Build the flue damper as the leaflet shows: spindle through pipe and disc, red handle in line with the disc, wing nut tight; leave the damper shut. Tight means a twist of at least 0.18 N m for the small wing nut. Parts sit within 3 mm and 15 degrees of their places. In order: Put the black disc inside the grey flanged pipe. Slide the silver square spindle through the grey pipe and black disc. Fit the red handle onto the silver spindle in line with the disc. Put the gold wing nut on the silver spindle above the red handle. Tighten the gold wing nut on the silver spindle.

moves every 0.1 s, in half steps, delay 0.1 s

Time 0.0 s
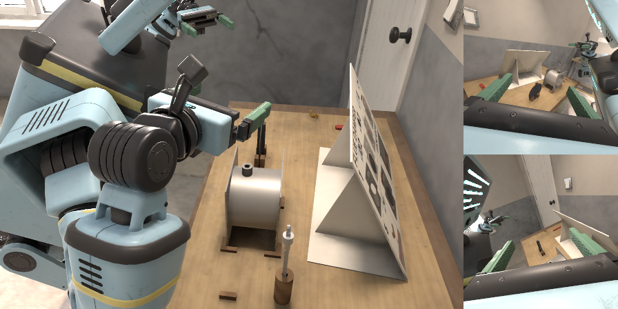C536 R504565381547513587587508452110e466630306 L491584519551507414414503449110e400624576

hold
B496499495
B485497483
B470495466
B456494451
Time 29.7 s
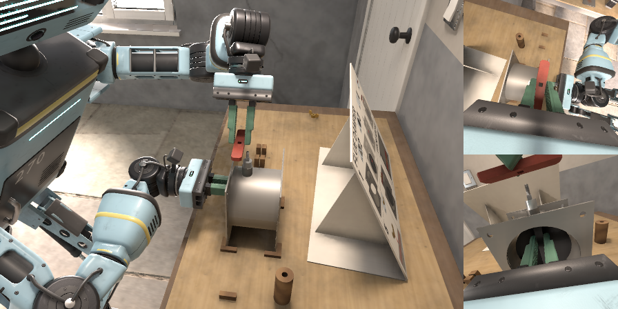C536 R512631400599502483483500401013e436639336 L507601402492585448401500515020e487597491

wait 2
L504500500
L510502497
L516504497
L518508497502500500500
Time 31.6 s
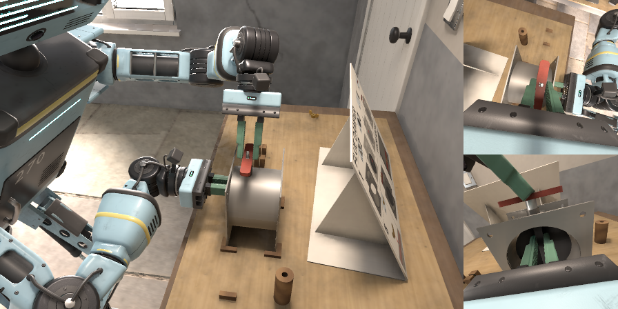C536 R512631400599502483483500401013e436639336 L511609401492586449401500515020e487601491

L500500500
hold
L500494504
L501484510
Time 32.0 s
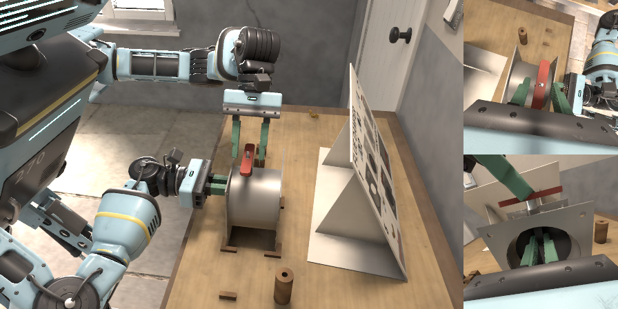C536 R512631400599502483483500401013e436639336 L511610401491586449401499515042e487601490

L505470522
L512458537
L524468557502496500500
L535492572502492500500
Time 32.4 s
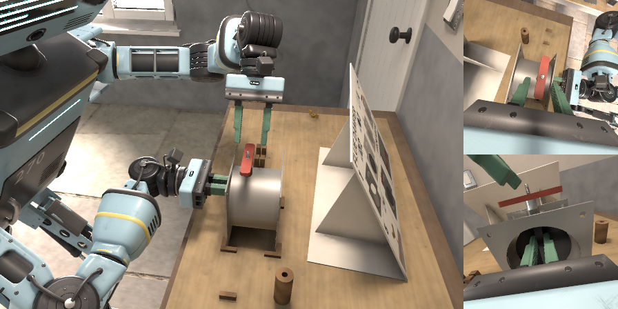C536 R512631400599502483483500401013e436639336 L513603407492586449401499514042e487598493

L545516581502488502494
L550528587502486504500
L552534591502486502500
L552536591504484502500
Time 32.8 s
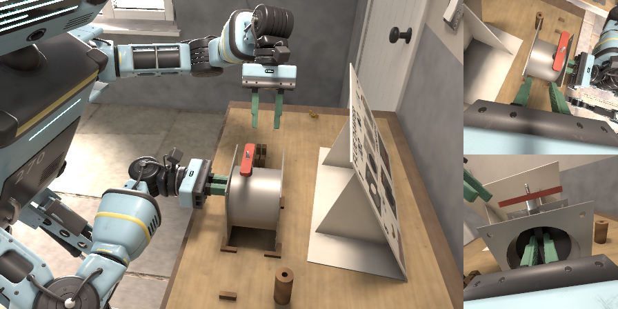C536 R512631400599502483483500401013e436639336 L523606425495586450400497505036e485599504

L550534589504482502500
L548536589504482502500
L550536593502480502500
L548534591502480502500
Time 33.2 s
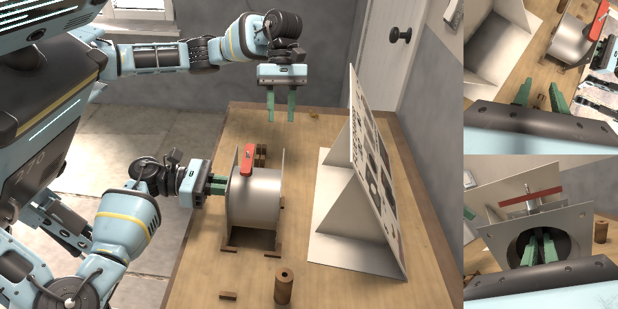C536 R512631400599502483483500401013e436639336 L534614445500588452400496492036e482602516

L548536591504478502500
L546536591504476500500
L544536593504476500500
L544534595504476500500
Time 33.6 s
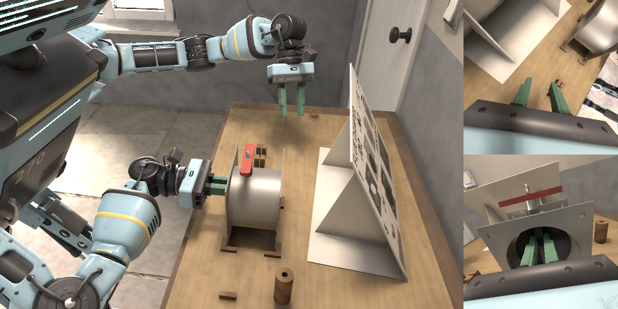C536 R512631400599502483483500401013e436639336 L544622465507588454403495475036e478604524

L544536595504474500500
L544538595502474500500
L544536595502474500500
L542536595504470500500
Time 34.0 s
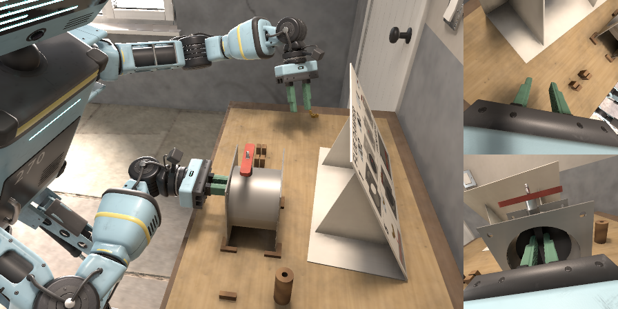C536 R512631400599502483483500401013e436639336 L554630485515589457410495457036e475605530

L540536596504470500500
L541536598504470498500
L540536596504468498500
L538536592504468498500
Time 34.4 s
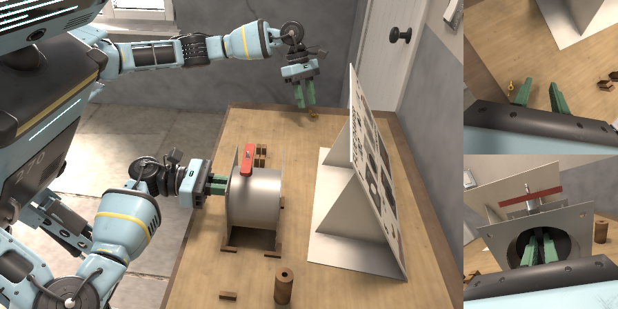C536 R512631400599502483483500401013e436639336 L563637506524590464421496438036e474605532

L531528576504474496500
L522520553502482496500
L512510529502488498500
hold
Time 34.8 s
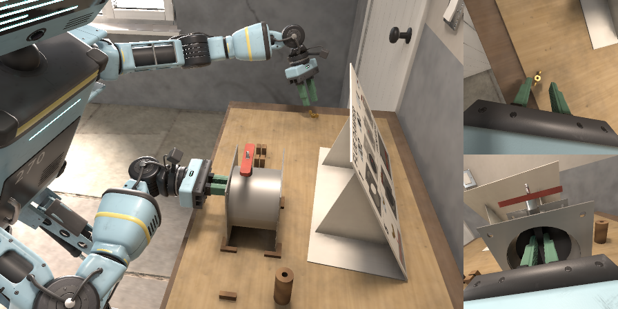C536 R512631400599502483483500401013e436639336 L568643521531590469433498426036e474605531

L502500502
hold
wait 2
L502508496500502500500
L504518494
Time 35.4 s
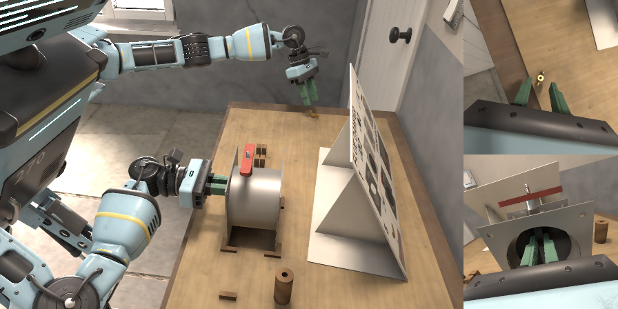C536 R512631400599502483483500401013e436639336 L569643521532590471434499425036e475604531

L507532491500504500500
L509540491500504500500
L509538489500504500500
L509532489
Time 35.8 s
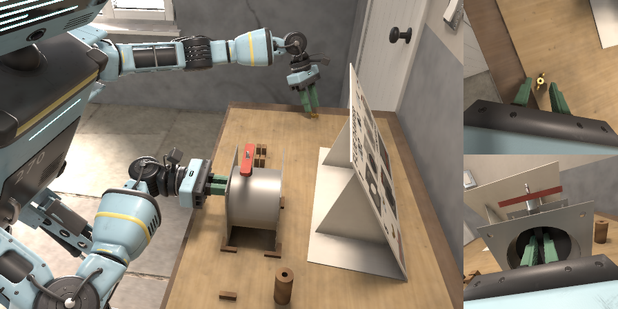C536 R512631400599502483483500401013e436639336 L570650520531590470432498426036e476606528

L508522493
L504512498
hold
hold
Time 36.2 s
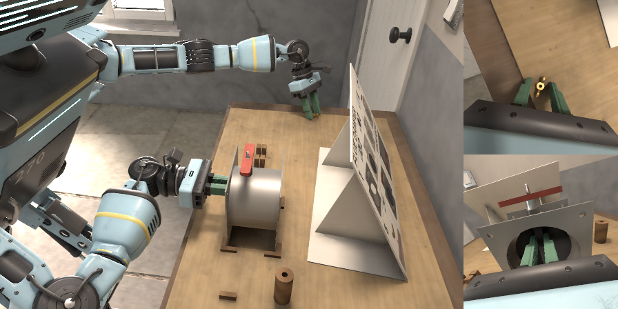C536 R512631400599502483483500401013e436639336 L572654518531590469432499427035e478607524

hold
L502506498500500502465
hold
L500506498
hold
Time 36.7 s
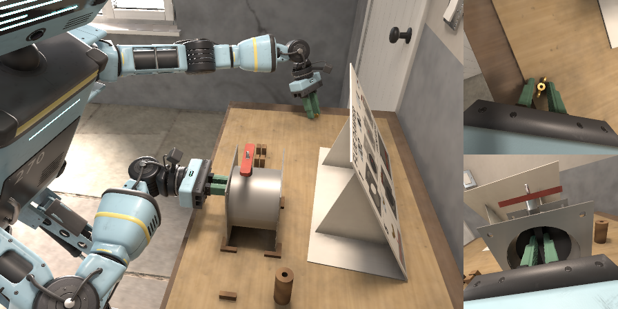C536 R512631400599502483483500401013e436639336 L572654518531590469432499427014e479606522

hold
hold
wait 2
L494496502
L490484503
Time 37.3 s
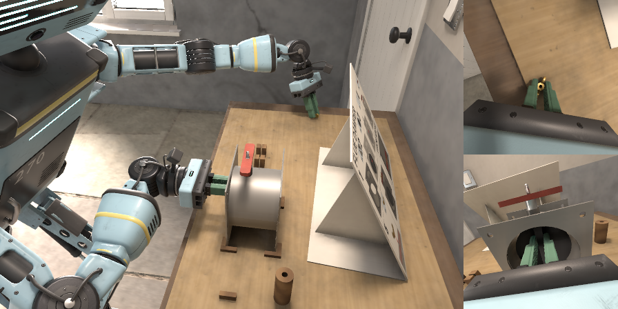C536 R512631400599502483483500401013e436639336 L572654518531590469432498427013e479606523

L486464495
L481452479
L473450454500502500500
L469454428498504500500
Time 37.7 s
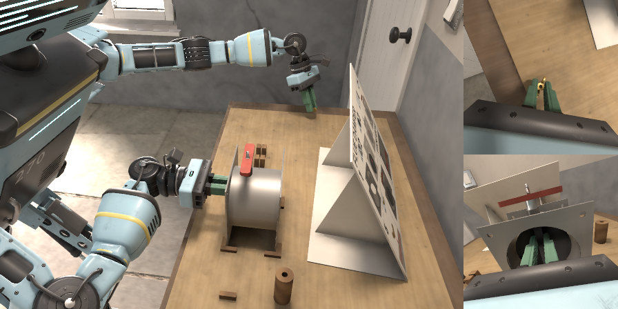C536 R512631400599502483483500401013e436639336 L568646515531590470432499427013e475607530

L466456414498504500500
L464458408
L462462408500502502500
L462464410500504500500
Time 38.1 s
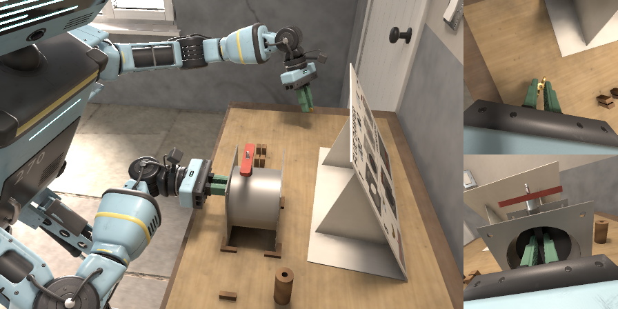C536 R512631400599502483483500401013e436639336 L561637497530590469430499428013e472607535

L460464410
L458462409
L458462411
L456462411
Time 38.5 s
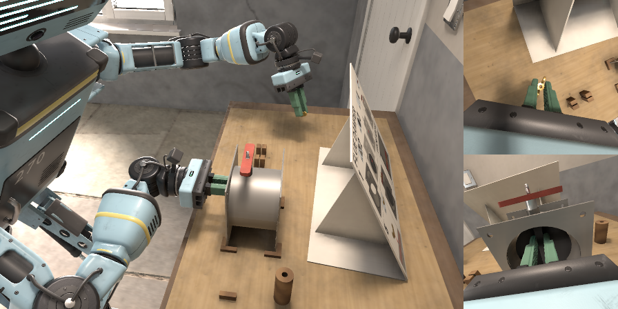C536 R512631400599502483483500401013e436639336 L552629478531590469429500429013e473607534

L456460413500502502500
L456458413
L456456415500502500500
L454454415
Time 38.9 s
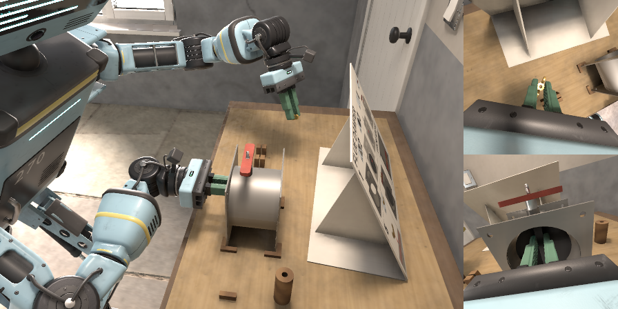C536 R512631400599502483483500401013e436639336 L542620459530590469429500430013e477605528

L454454415498502500500
L456454415
L456454417500502500500
L456456417500504500500
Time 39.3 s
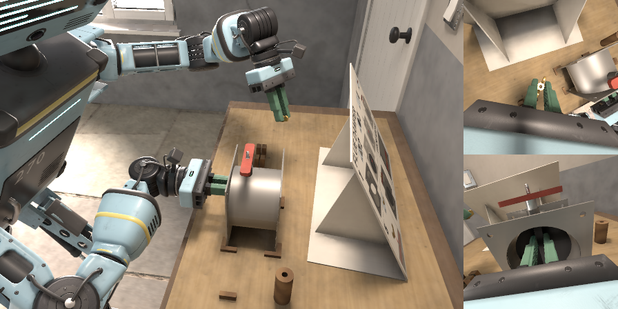C536 R512631400599502483483500401013e436639336 L533610441530590468428499430013e482601518

L454460415
L454464413498502500500
L454470411498504500500
L454480411500504500500
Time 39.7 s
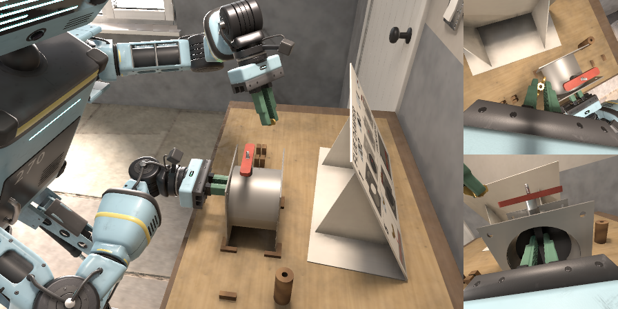C536 R512631400599502483483500401013e436639336 L523602422530590467427499432013e486595504

L454494411
L457504419500502500500
L468510442
L480510463498502500500
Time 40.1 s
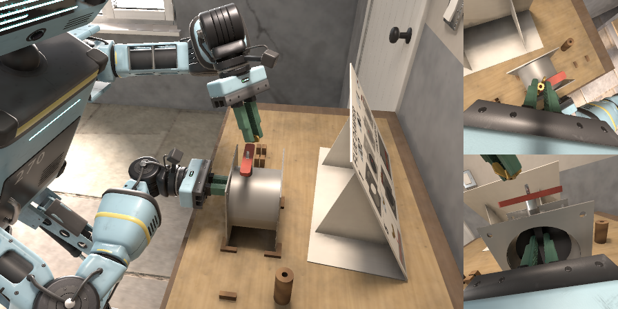C536 R512631400599502483483500401013e436639336 L513601403529590467426500433013e487592487

L491506483
hold
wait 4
L500502502
L500504502502500498500
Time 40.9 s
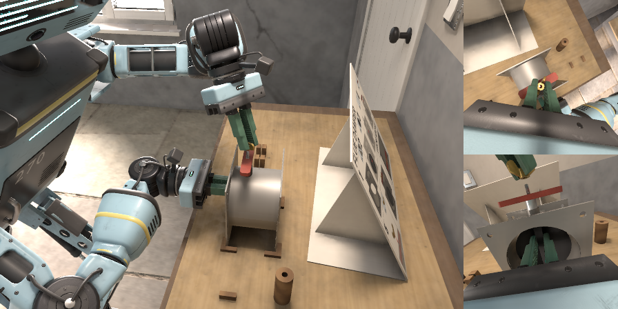C536 R512631400599502483483500401013e436639336 L512602401529590466425499434013e487593485

L500506500
L500508500
L500510500
L500510500
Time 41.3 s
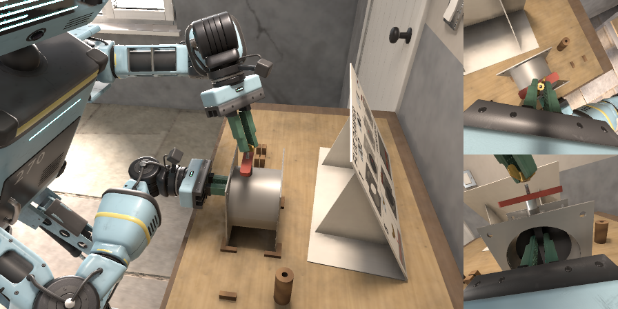C536 R512631400599502483483500401013e436639336 L512603401529590467425500434013e487593486

L500510500
L500510500
L500510500
L500510500
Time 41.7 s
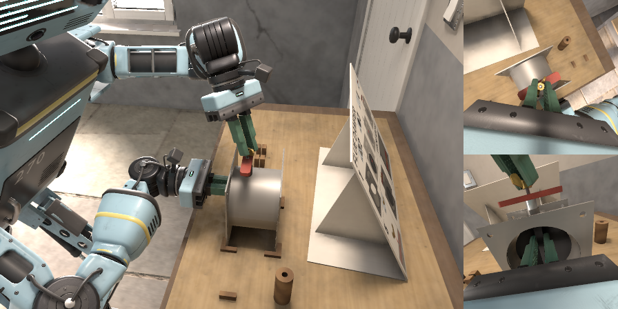C536 R512631400599502483483500401013e436639336 L512606401530590467425500434013e487595486

L500510500
L500498498
hold
hold
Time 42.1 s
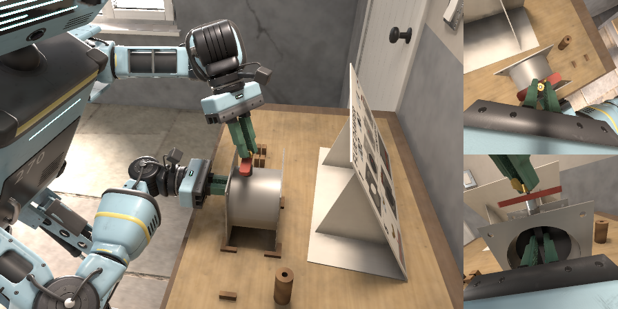C536 R512631400599502483483500401013e436639336 L512607401530590467425500434013e487595486

hold
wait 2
L500498500500500500531
hold
hold
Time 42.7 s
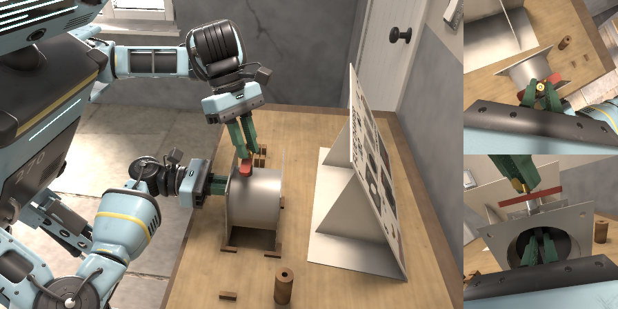C536 R512631400599502483483500401013e436639336 L512606401529590467425500434026e487595486

hold
hold
L498502502509500507500
L496502502519500517500e498468472
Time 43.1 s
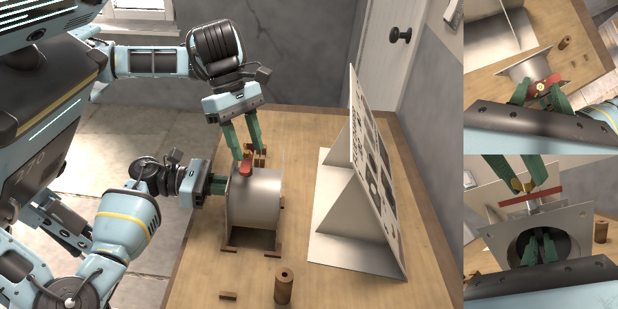C536 R512631400599502483483500401013e436639336 L512607401529590468425500434044e487595486

L498502502523500518500e496454470
L498500502523500518500e494452466
L498500502523500520500e491450462
L498502504521500521500e490456467
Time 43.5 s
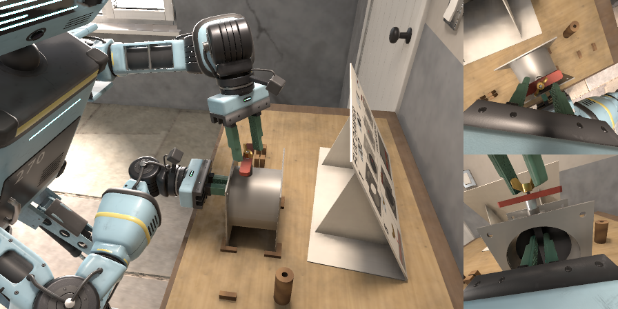C536 R512631400599502483483500401013e436639336 L511607401515598484425501434044e486587480

Re498494500 L497500520521500519500e491462479
L496498534521500517500e492466495
L498504536513502511500e499482508
L504498528504504504500e499488522
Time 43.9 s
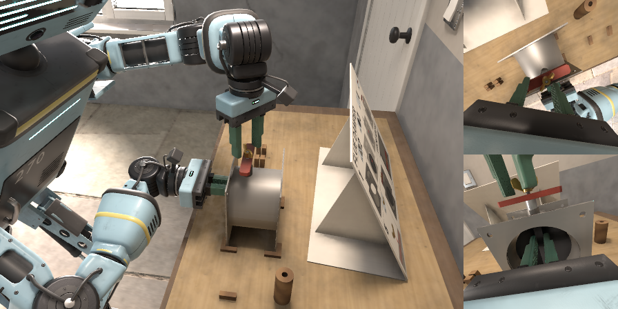C536 R512631400599502483483500401013e436639336 L511608406502600499425501434044e484578475

L516498525e499482522
L528500524500504500500e497482520
L531500516500504500500e498488504
L530500500500504500500
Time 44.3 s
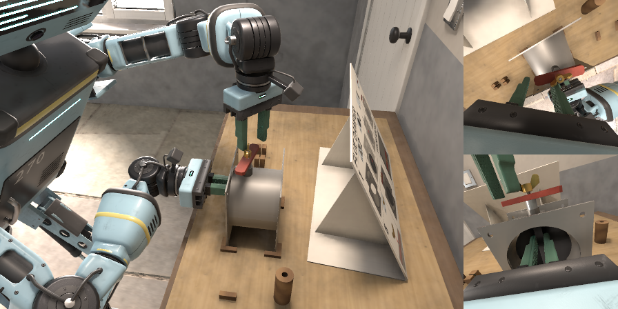C536 R512631400599502483483500401013e436639336 L514607411501600500423501437044e484575479

L532502474500504500500
L535500456500504498500
L521500458500504498500
L504500468500504498500
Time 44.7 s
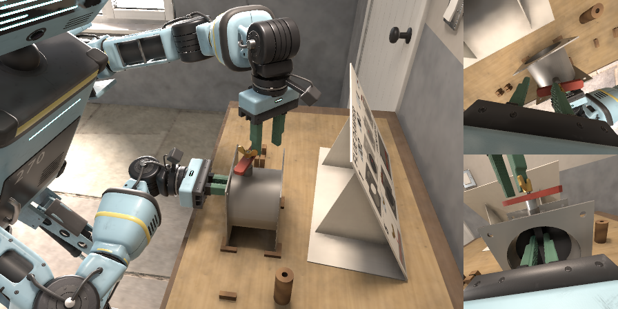C536 R512631400599502483483500401013e436639337 L521607405500600500421500439044e483574471

L484500473500504500500
L470500474500504500500
L469500484500504500500
L472500498500504500500
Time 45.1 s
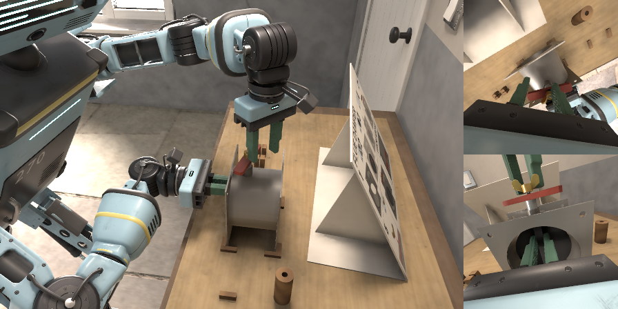C536 R512631400599502483483500401013e436639336 L517607400501600500419501442044e481574466

L470500526500504500500
L467500544500504500500e512486567
L481500543500504500500e508484556
L498498530500504500500e502492536
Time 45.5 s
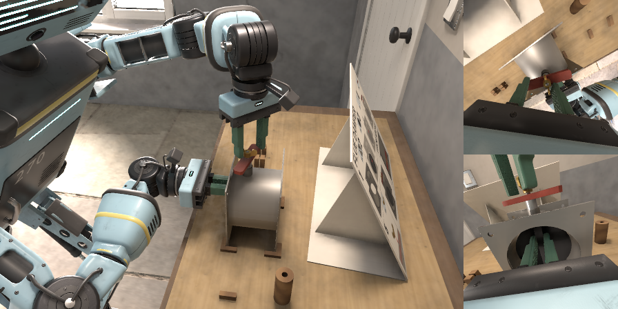C536 R512631400599502483483499401013e436639336 L511607407502600500417502444044e483572477

L520500523500504502500
L534500522500504502500
L533500514500504500500
L530500498500504500500
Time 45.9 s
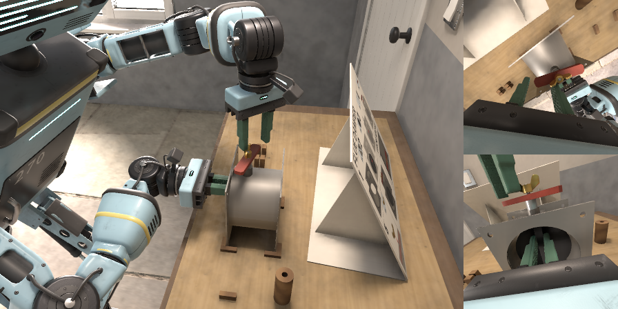C536 R512631400599503483483500401013e436639336 L516607411501600500415501447044e483572478

L530500470500504500500
L531500452500504500500
L517500455500504498500
L500500466500504498500
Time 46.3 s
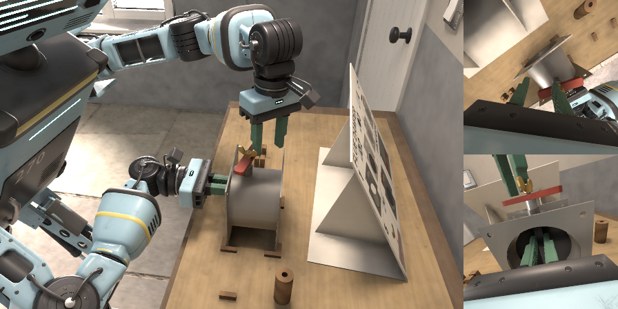C536 R512631400599502483483500401013e436639337 L522607404500600500414500449044e482572469

L480500475500504498500
L467500480500504500500
L467500488500506500500
L472500502
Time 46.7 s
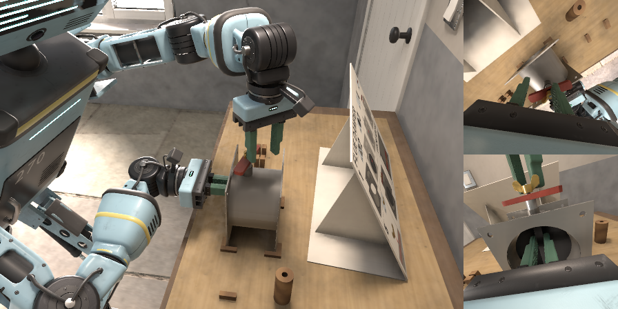C536 R512631400599502483483500401013e436639336 L517607399501600500412501453044e480572465

L474500528500504500500
L473500548500504500500
L485500547500504502500
L502500532500504502500
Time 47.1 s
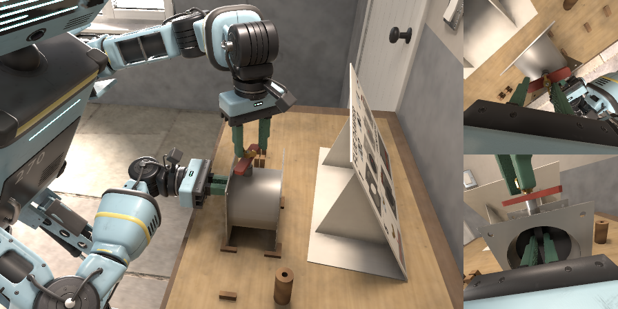C536 R512631400599502484484500401013e436639336 L512607406502600500411502455044e483572474

L521500521500504502500
L533500516500504500500
L535500510500504500500
L530500496502504500500
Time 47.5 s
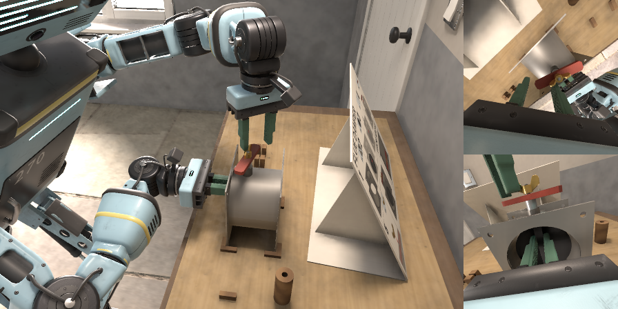C536 R512631400599503483483500401013e436639336 L517607410501600500409500458044e483573477

L526500466502504500500
L524500446500504498500
L513500451500504498500
L496500466500504498500
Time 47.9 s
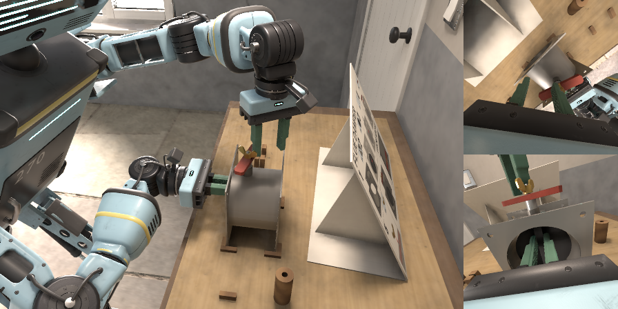C536 R512631400599502483483500401013e436639337 L522607402500600501408500461044e480573464

L476500478498504498500
L465500482498504500500
L467500492500504500500
L472500504500504500500
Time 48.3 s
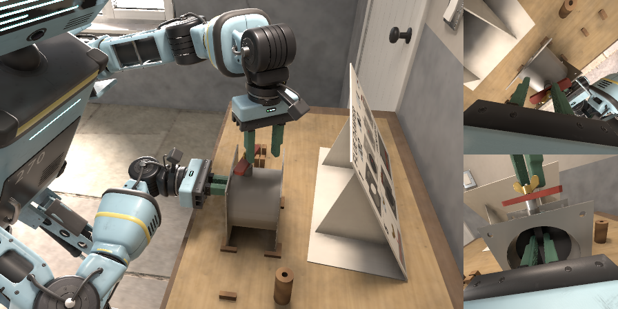C536 R512631400599502483483500401013e436639336 L517607399501600500407501464043e480572464

L476498532500504500500
L479500551500504502500
L491500549500504502500
L506500532500506502500
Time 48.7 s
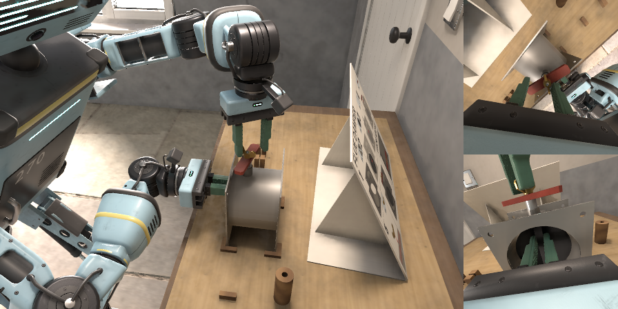C536 R512631400599502484484499401013e436639336 L513607407502600500406501467044e483573476

L523500518
L537500512500504500500
L534500504500504500500
L527500490500504500500
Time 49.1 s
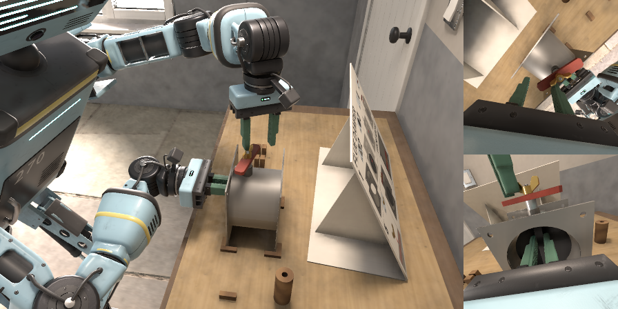C536 R512631400599503483483500401013e436639336 L518607409501600500405501470044e483573476

L522500464502504500500
L516500445502504498500
L505500450500504498500
L492500466500504498500
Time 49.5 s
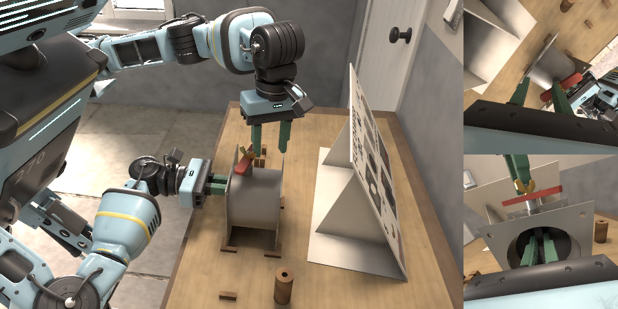C536 R512631400599502483483500401013e436639337 L522607401500600501404501473044e481573465

L475500482500504500500
L463500486498504500500
L466500496498504500500
L473500510500504500500
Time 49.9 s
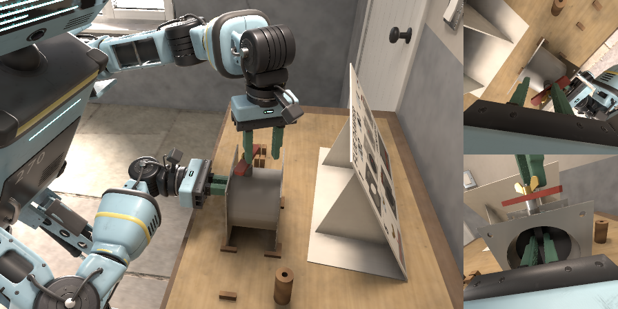C536 R512631400599502483483500401013e436639336 L516607398501600500403501476043e480573463

L482500535500504500500
L485498549500504502500
L486498525
L485500489
